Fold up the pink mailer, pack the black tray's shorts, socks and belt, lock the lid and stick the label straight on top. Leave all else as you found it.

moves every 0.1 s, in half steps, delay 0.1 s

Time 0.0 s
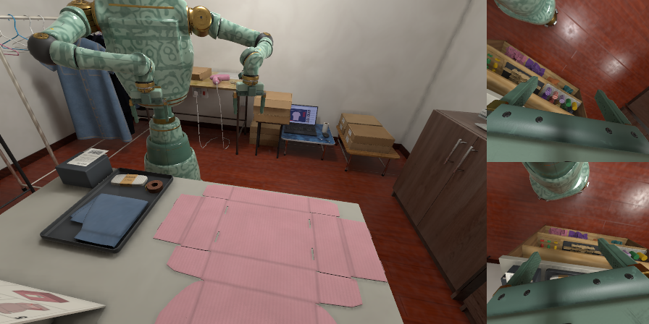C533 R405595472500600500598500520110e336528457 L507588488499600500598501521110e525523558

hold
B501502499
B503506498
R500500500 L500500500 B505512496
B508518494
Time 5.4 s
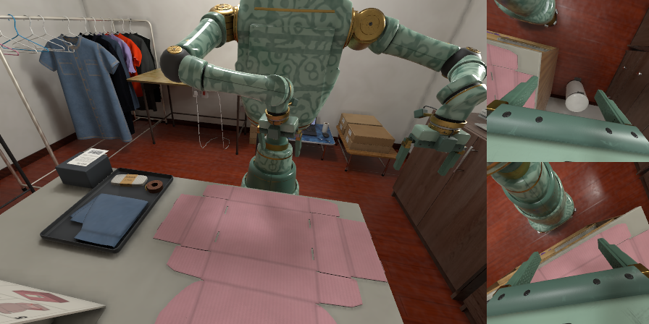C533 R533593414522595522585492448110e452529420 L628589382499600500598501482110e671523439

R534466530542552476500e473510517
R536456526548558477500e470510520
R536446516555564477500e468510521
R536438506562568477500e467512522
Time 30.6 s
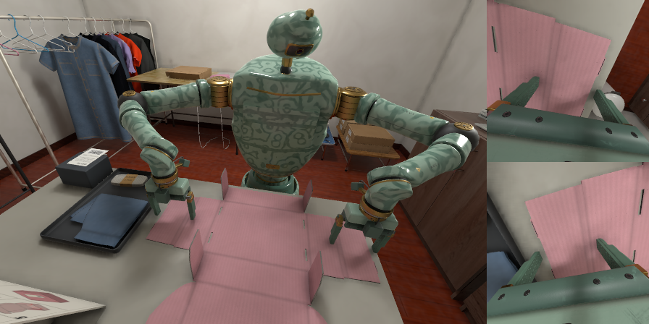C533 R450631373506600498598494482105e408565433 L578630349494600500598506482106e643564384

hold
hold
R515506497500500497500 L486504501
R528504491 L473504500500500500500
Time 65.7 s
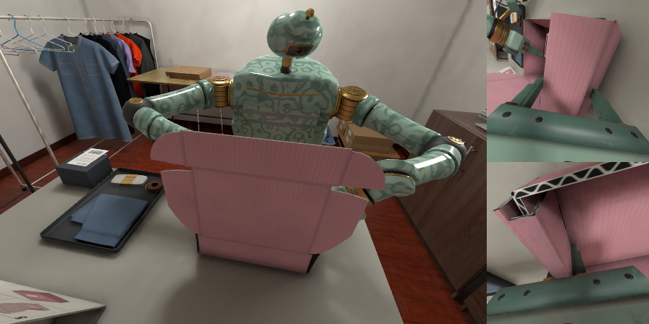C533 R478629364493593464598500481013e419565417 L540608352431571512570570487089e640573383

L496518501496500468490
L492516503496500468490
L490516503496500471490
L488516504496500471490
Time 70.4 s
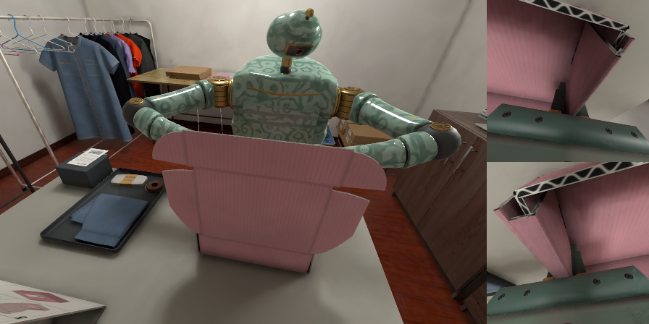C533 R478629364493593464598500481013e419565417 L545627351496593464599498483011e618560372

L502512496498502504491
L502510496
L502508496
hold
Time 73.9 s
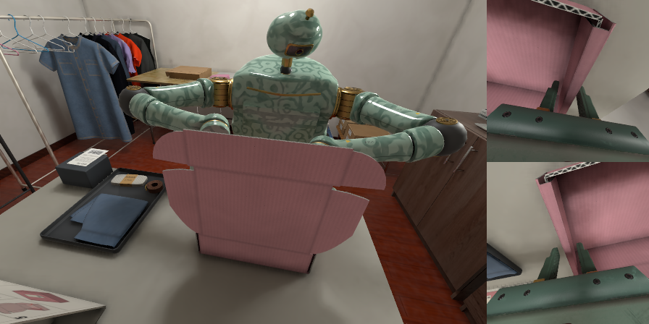C533 R478613364494595468598500481034e418556417 L545619351493593463598500482034e620557372

R505430521526498495500 L503426518522500496500
R503454515518500497500 L503424525528500494500
R502482506 L501428524526500495500
L499454516519500499500
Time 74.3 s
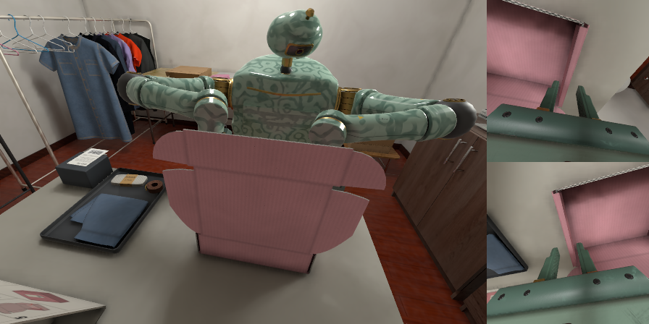C533 R479600368497598482598500482034e420546417 L546604354496597477598500482034e621545374

L500484507
hold
hold
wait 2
R500500503
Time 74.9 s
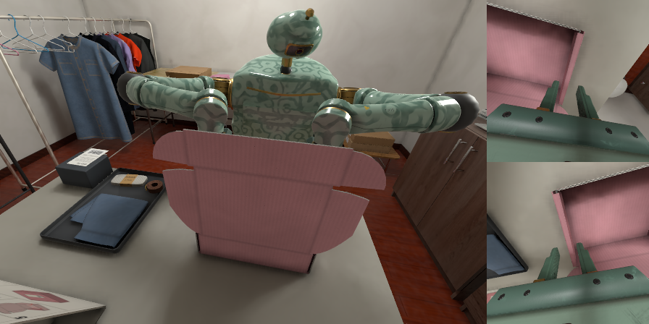C533 R479601368497598483598500482034e420546417 L546600356497598483598500482034e620541375

R498500504
hold
hold
hold
B500498500
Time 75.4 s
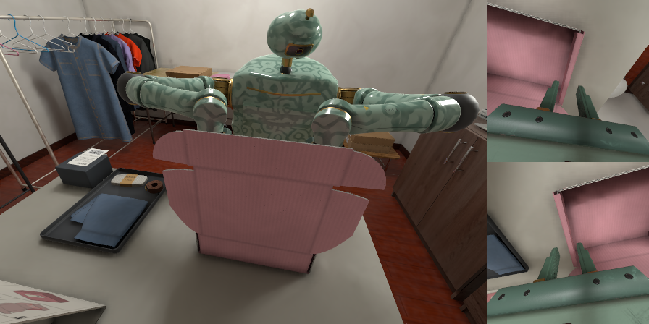C533 R479601368497598483598500482034e420546418 L546600356497598483598500482034e620542375

B499490500
L498498501 B498479499
B497468499
B496459499
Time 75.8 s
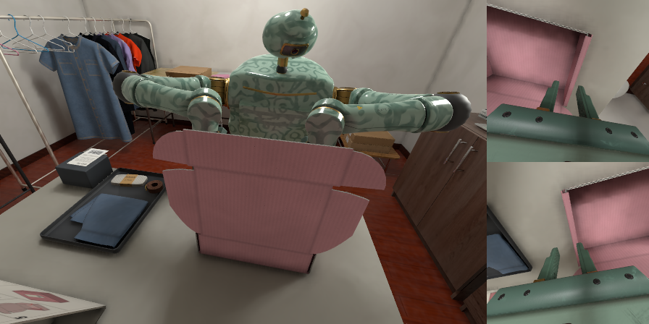C533 R473601370497598483598500481034e416546419 L541600357496598483598501482034e616542376

B495451499
B494445498
B494441498
B494439498
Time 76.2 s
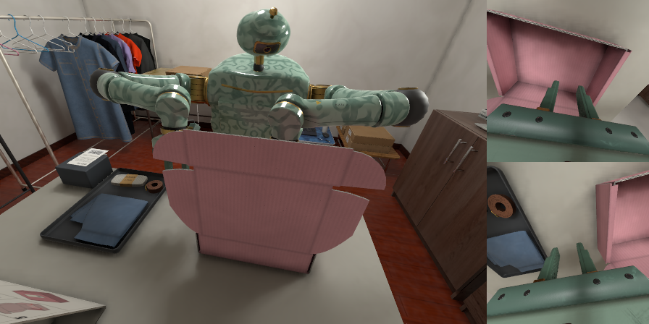C533 R452601376497598483598500481034e396546425 L519600363496598483598500482034e596541381

B494439498
B494441498
B495447498
B496453498
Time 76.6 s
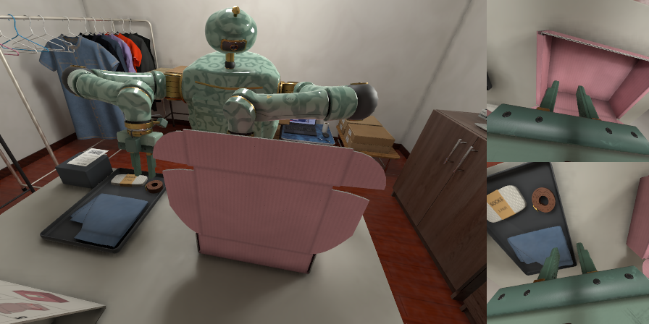C533 R426601384497598483598500480034e371546433 L494600371496598483598500481034e571541388

B496461499
B497470499
B498481499
hold
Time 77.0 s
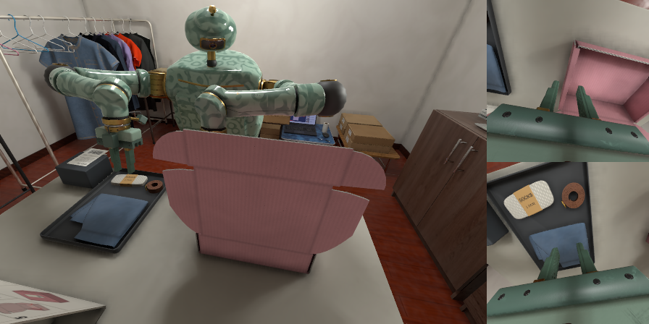C533 R411601388497598483598499480034e355546438 L478600375497598483598500481034e554541392

hold
hold
hold
hold
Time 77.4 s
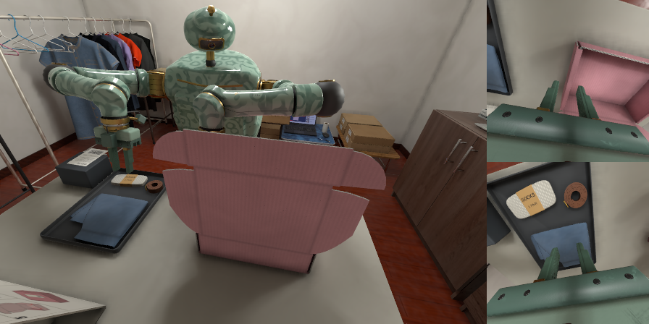C533 R411601388497598483598500480034e353546439 L478600375496598483598500481034e552541393

hold
hold
R485504493502476503540 L463500507490524497514
R472510486504454505540 L428502513480546493500
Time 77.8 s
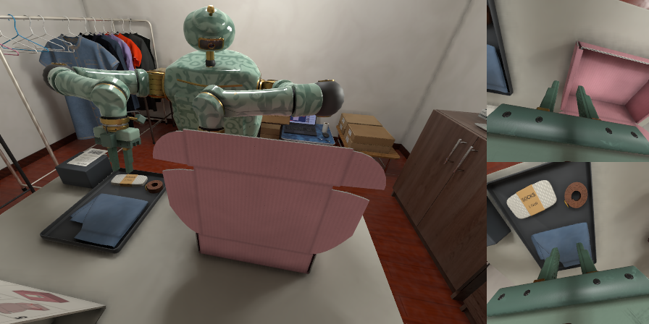C533 R411601388497598483598500482036e353546439 L477600375496598482598500479034e552541393

R463516483503444508540 L409504515476556491500
R465514483503442508536 L409504515476558491500
R468512484503442508500 L412506515477558492500
R467516485503442508500 L412508515475558493500
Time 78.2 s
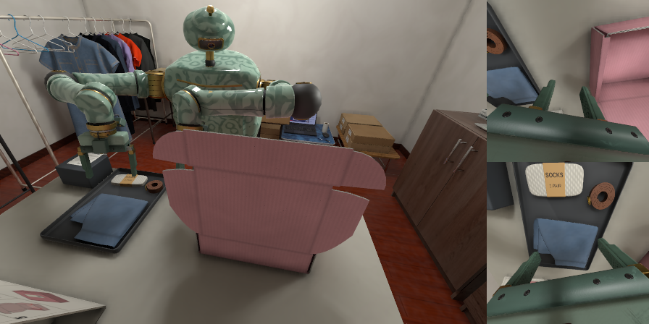C533 R403604385499599485597505523110e350552441 L459601379492594468581487443048e537543390

R465518486503444508500 L412510512475558493500
R467520489505444506500 L412514512475558493500
R470524493503442508500 L414518511477558492500
R472526493503442508500 L414520508477558492500
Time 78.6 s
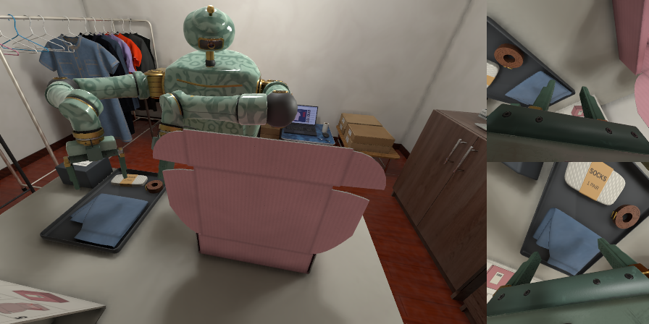C533 R396608382500599488579507560110e348558442 L440604382481589458550472418048e523548388

R473528497503444508500 L414522508475558493500
R476532501503444508500 L414526508475558493500
R477534502503442508500 L416526510475556493500
R480532503503446508500 L419524508477554492500
